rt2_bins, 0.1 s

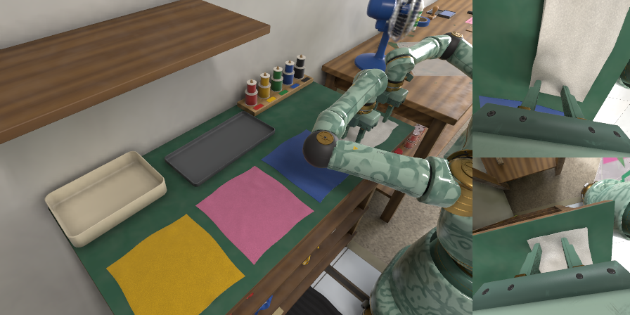R 492 -92 815, 0 -1 -100, -100 0 0, 40. L 493 94 815, 0 0 -100, -100 1 0, 40. Base. Camera 180 906 1480, 53 -49 -69, -68 -73 0

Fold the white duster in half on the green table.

0 128 128 131 128 128 129 162 128 128 131 127 127 128 163 128 128 128
